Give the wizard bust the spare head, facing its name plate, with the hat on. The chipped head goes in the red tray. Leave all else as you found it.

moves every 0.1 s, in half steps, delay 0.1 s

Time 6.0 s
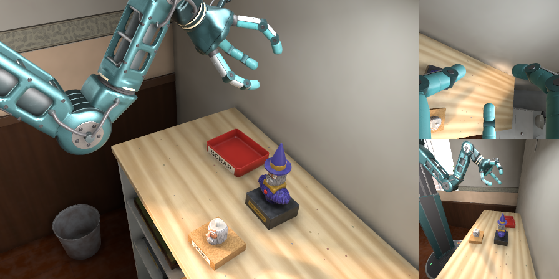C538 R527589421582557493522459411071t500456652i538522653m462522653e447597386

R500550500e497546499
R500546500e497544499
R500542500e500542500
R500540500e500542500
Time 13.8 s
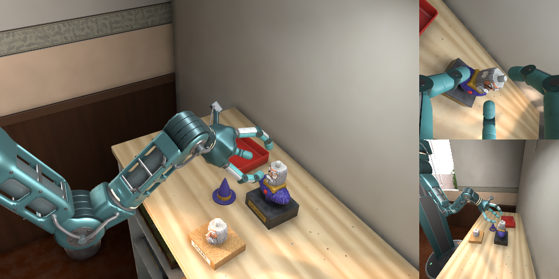C538 R532644419581553525550458424059t500462652i533519652m467519652e443644373

R520476490
hold
hold
hold
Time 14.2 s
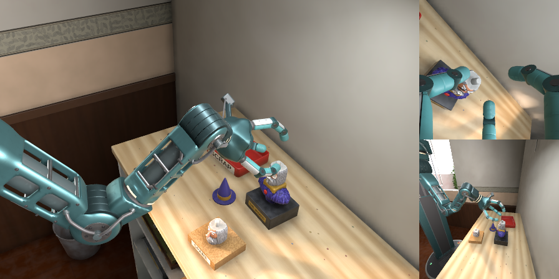C538 R538637416581551528552457426059t500462652i533519652m467519652e450640372

hold
R510514503
R519530505
R525544507
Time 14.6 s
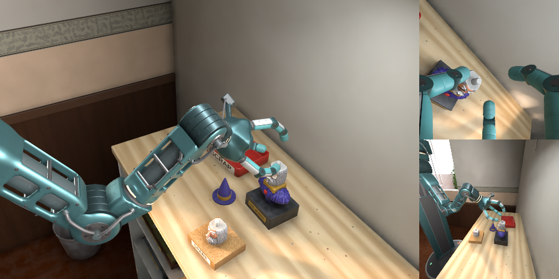C538 R538638416581551528552457426059t500462652i533519652m467519652e450640372

R522550506
R515544505
R508530503
R503514501
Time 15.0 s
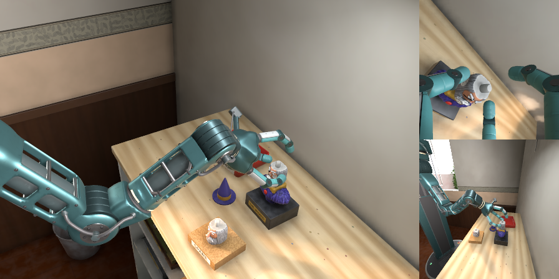C538 R543647418581551527552457426059t500462652i533519652m467519652e449641372

hold
hold
hold
Rt500505500i496498500m505497500
Rt500510500i491495500m510494500
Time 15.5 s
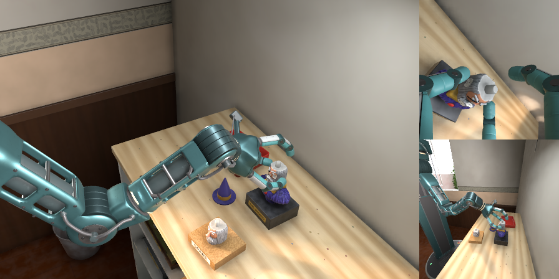C538 R543649418581551527552457426059t500462652i533519652m467519652e448641372

Rt500511500i491495500
Rt500502500i497498500m504498499
Rt500503498i496497498m507496497
hold
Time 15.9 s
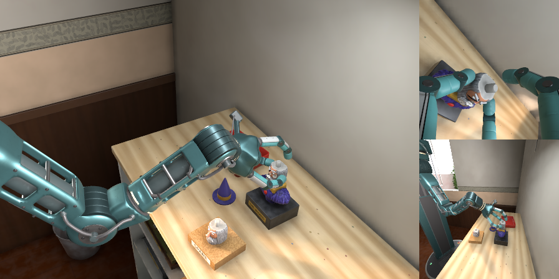C538 R543649418581551527552457426044t500469653i525515652m473515653e448641372

R500492500t500507498i495497498m508496497
R500478500m507496498
R500470504501502502500
R495472515499502503500i499499500
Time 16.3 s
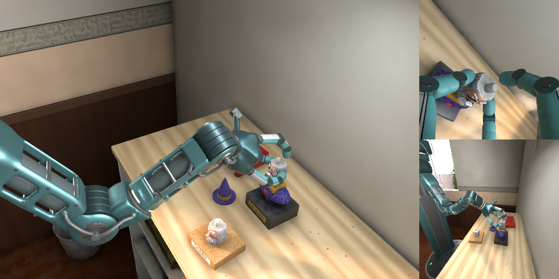C538 R543647418581551527552457426039t500469652i521512650m474515652e449641372

R487484538498500505500
R476500568497500508500
R467514591497500510500
R461522602496500512500
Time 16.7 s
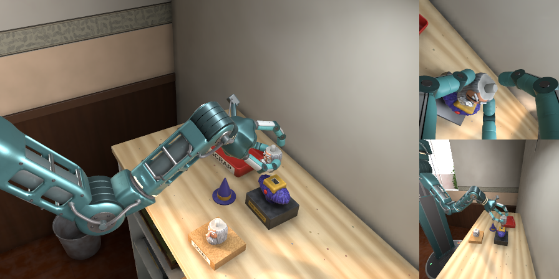C538 R540645428579555526553458426039t500470652i520512650m474515652e451639377

R461524602495500515500
R462524604495500515500
R461526602495502515500
R461526602497502514500
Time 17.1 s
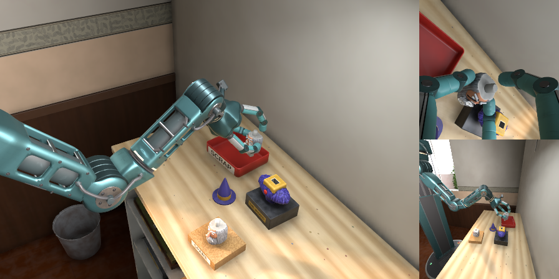C538 R531650449573564523557461427039t500470652i520512650m474515652e450635388

R467522589498500512500
R476518568499498509500
R484510541
R493504516499500503500
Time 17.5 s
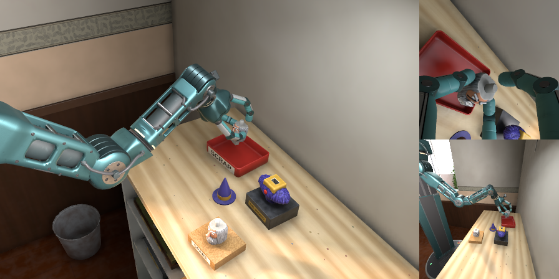C538 R525655466568570522559464428039t500470652i520512650m474515652e449630398

hold
hold
hold
R501520502502498499500
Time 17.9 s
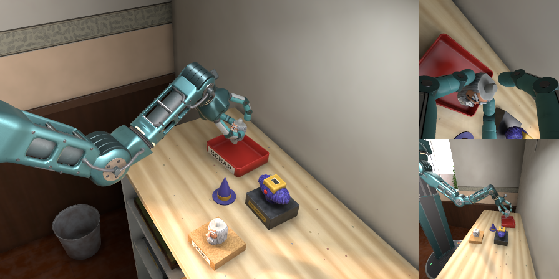C538 R525655467568570521559464428039t500470652i520512650m474515652e449629400

R503540503
R503556501501498497500
R504558500
R507548501
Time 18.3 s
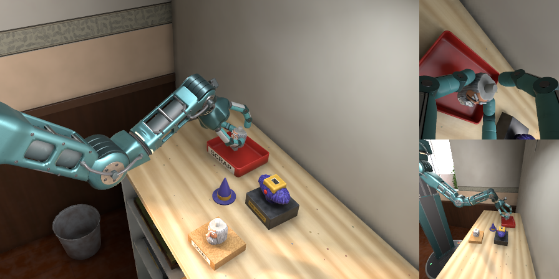C538 R525664467568569523560464428039t500470652i520512650m474515652e449631399

R515530505
R517522506
R519522505
R519522505
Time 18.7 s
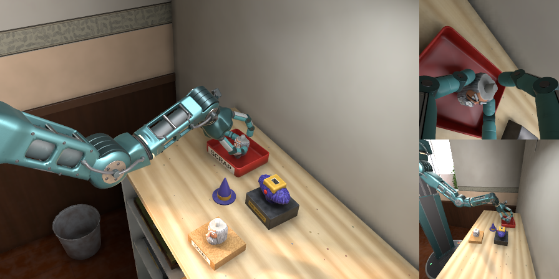C538 R528670468569569523560464428039t500470652i520512650m475515652e449630399

R517528504
R514532503m505496498
R512528504
R505516502m505496498
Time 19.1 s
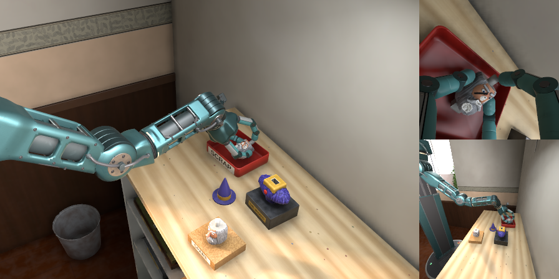C538 R532675469569569523560464428039t500470652i520512650m475514652e452627400

Rm505496498
Rm505496498
Rm505496498
R500502500t500505499m504497499
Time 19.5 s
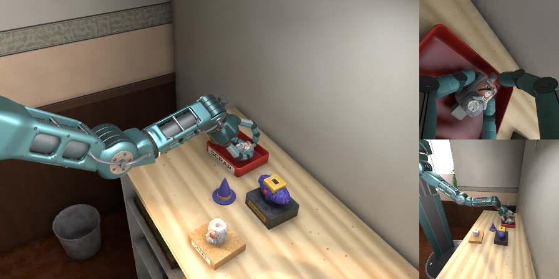C538 R532676470569569523560464428038t500470652i520512650m475514652e453626401

Rt500502500m501499500
R500500500t500499500i501500500m499500500
R500496500t500499500i501501500m499501500
R500492500t500498499i502501500m499501499
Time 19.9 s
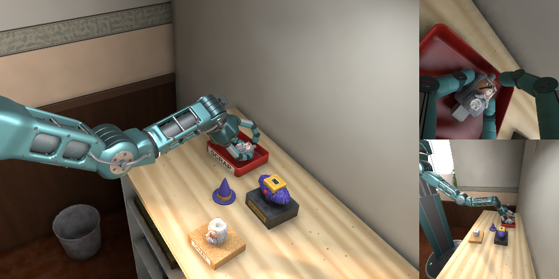C538 R532677470568569523560464428040t500468653i520512650m474515652e453626401

R499478498t500498499i503502500m498501499
R497464497t500495500i507504501m495503500
R494454491t500494501i510506502m494504501
R491452482i509505502
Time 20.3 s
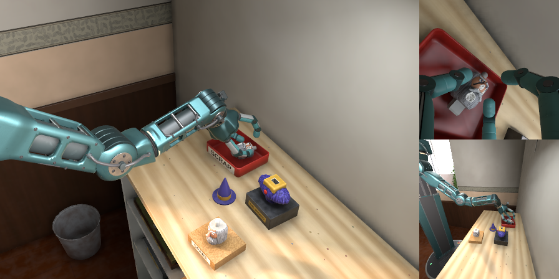C538 R532671469569569523560464428049t500464652i525515651m471517652e453626400

R484456455501500497500t500498500i506504501
R477462427m498501500
R471470406500500496500
R468472399500500496500
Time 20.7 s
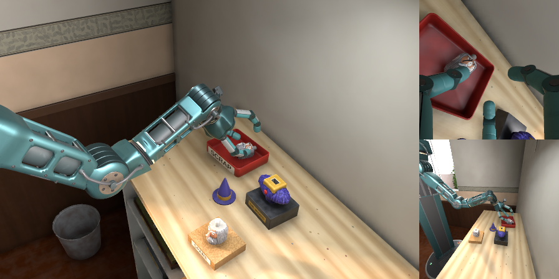C538 R528663458569568524560464428060t500461652i533519652m467519652e449633394

R466476395502500495500i501501500
R466478395501500493500
R468482392501500493500
R468482394501500493500
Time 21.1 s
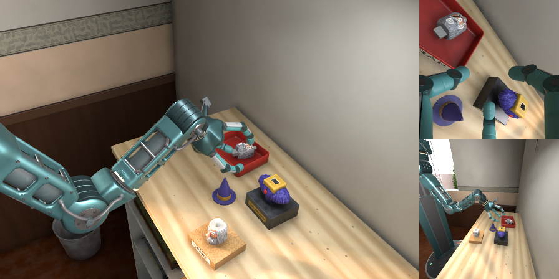C538 R521657437572564525558462428061t500461652i534519652m466520652e440643381

R468484392501500493500
R466488393
R466492393500500496500
R468494394502500495500
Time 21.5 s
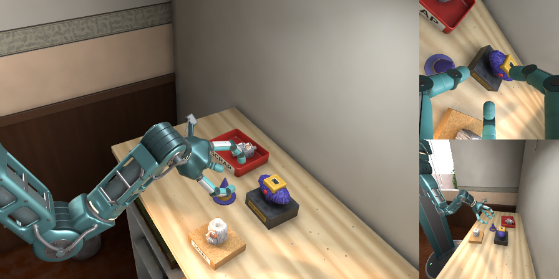C538 R514654415575561526557461428061t500461652i534520652m466520652e431649370

R468502394501500493500
R469510401
R477520425
R486526454499500498500
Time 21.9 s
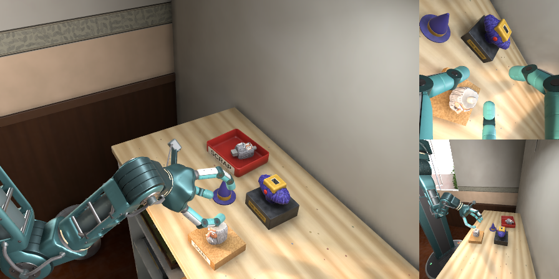C538 R507655394577558527556460428061t500461652i534520652m466520652e421652361

R494520481
hold
R502502499
hold
R502502499
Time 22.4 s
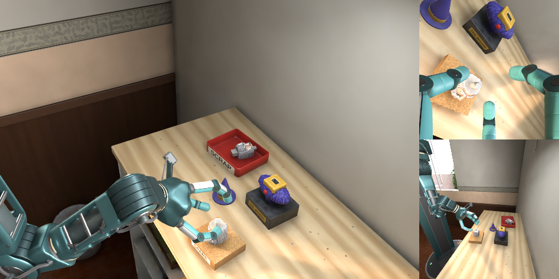C538 R506658390577558527556459428061t500461652i534520652m466520652e416653360

R503516501
R505532502
R508542503502502499500
R510544503
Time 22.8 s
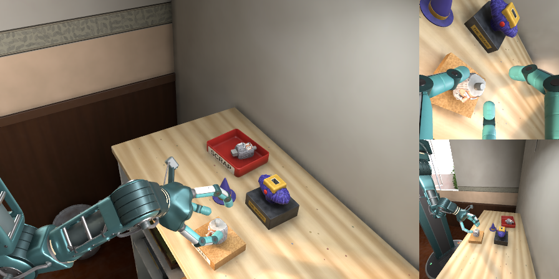C538 R507662390577558527556459428061t500461652i534520652m466520652e415653360

R508538503
R505528502
R503514501
hold
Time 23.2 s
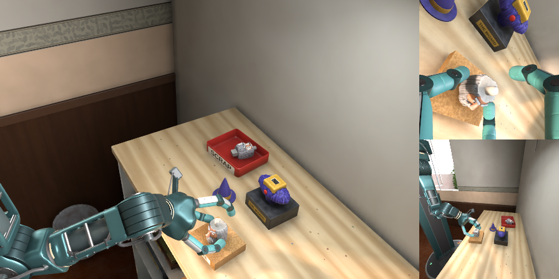C538 R509669391578557527555459427061t500461652i534520652m466520652e412654360

hold
Rt500503500i498499500m502499500
Rt500508500i494496500m507496500
Rt500512500i490494500m510494500
Rt500504500i493496500m506496500
Rt500503499i497498499m504498498
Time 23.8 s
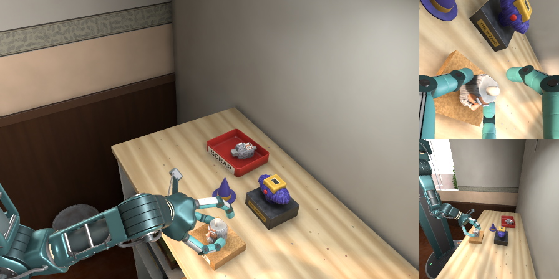C538 R509670391578557527555459427049t500468652i529517652m471517653e412654360

Rt500505498i495497498m508495497
R500498500t500506498
R500488500t500508498i495497499m508495498
R500478500i497498499
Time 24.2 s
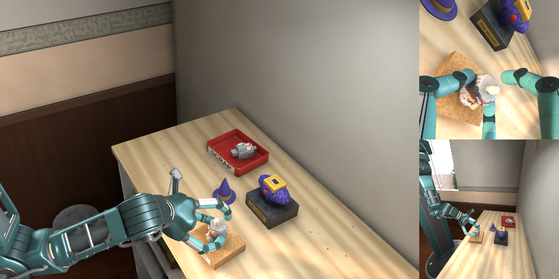C538 R509670391578557527555459427042t500469652i523513651m473516652e412654360

R500474500
R500476500m509495497
R500484500
hold
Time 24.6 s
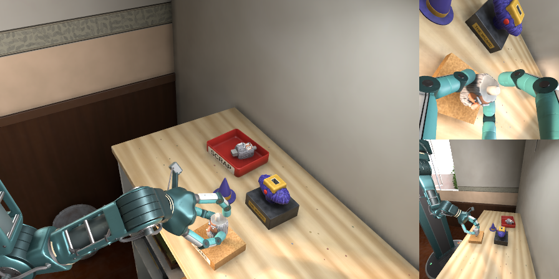C538 R509665391578557527555459427040t500470652i520511650m473516652e414653360

hold
hold
R509486507
R522472517
R543460532500504500500
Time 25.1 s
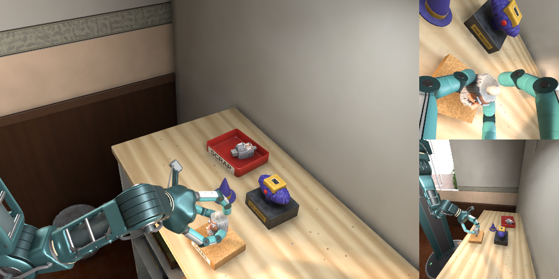C538 R509663391578557527555459427040t500470652i520511650m473516652e416653360

R562456546
R572452557500506500500
R576454560501506502500
R577456562501506502500
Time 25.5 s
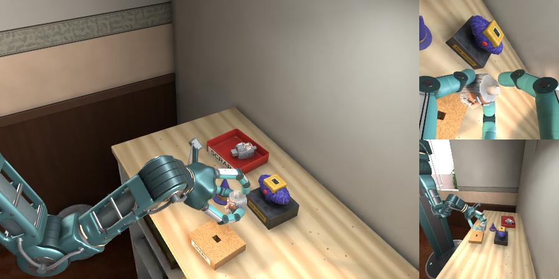C538 R521654400578557524553459426040t500470652i520511650m473516652e430650363

R576458560500506500500
R572462557500506500500
R566470551500506500500
R547486537
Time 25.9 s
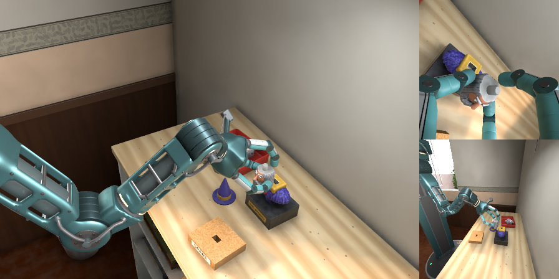C538 R537646412579558521550460423040t500470652i520511650m473516652e447642371

R525502520
R509506505
hold
hold
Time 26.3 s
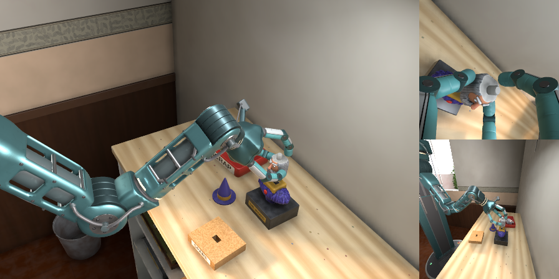C538 R543645418579558519549460422040t500470652i520511650m473516652e452638375

hold
R500508500
R500514500
R500516500
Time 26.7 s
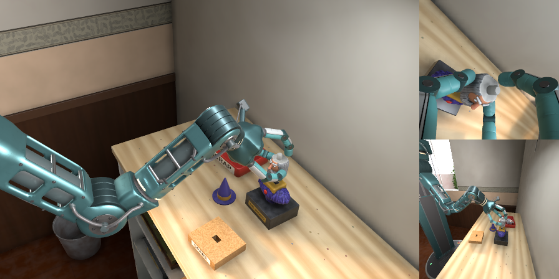C538 R543645418579558520549460422040t500470652i520511650m473516652e452638375

R500514500
hold
hold
hold
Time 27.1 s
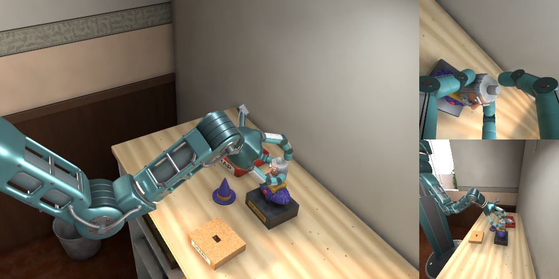C538 R544648418579558520549460422040t500470652i520511650m473516652e451639375

R500504500
R500510500
R500514500
R499512498
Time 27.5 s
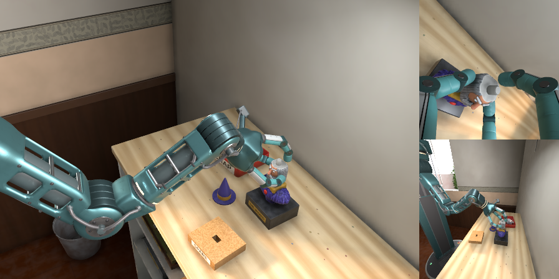C538 R544650418579558520549460422040t500470652i520511650m473516652e451639374

hold
R500502500
hold
hold
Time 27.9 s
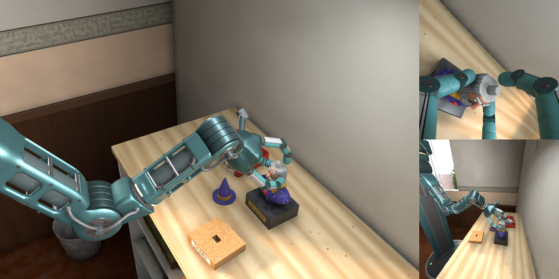C538 R543651418579558520549460422040t500470652i520511650m473516652e450640374

R500500500t500505498m506496498
R500498500t500502499m502499499
Rt500499500m499500500
R500494500t500499500i501501500
R495478498t500498500i502501500m499501500
R488462498t500498500i503502500m498501500
R481462501500502500500t500498500
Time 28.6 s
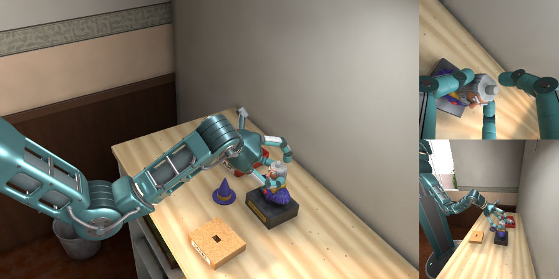C538 R543649418579558520549460423043t500468652i521512650m471517652e451639374

R470476506i505503501m499500500
R448508516501504502500i506503502
R428536525499506503500i506503502
R414558528498510501500
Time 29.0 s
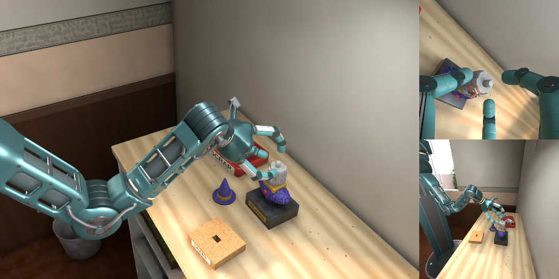C538 R537645419579558518548460422049t500466652i525515651m470517653e448641375

R411566529498510501500i502501501
R411572529499510503500
R417568529501510502500
R432558523501508502500i501500500
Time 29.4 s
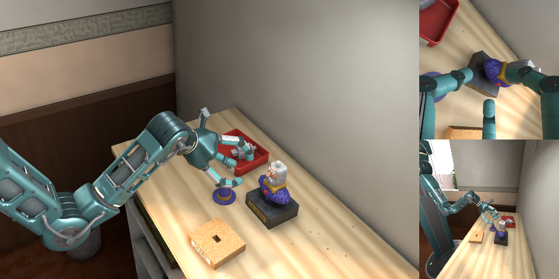C538 R519658425579559512543460419052t500466652i529517652m470517653e431649374

R450540516
R475520508
R493508503
hold
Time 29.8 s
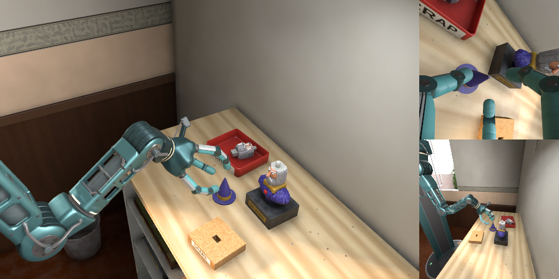C538 R508667428579560509540460417052t500466652i530517652m470517653e421652371

hold
R513514501
R525530503
R531544503
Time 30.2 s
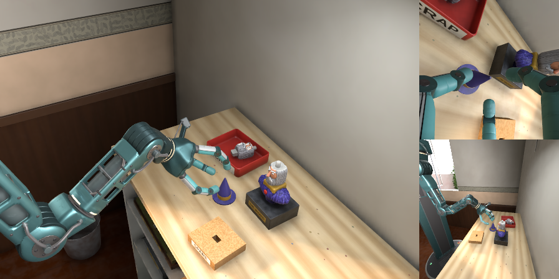C538 R509668428579560509540460417052t500466652i530517652m470517653e421651371

R529550501
R520546501500502500500
R509532501
R503516501
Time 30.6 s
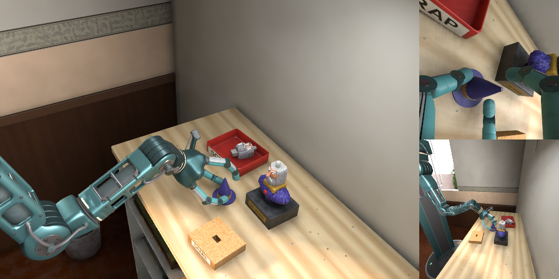C538 R514677429579560509539460417052t500466652i530517652m470517653e423651372

hold
hold
hold
Rt500506500i496498500m505497500
Rt500511500i491495500m510494500
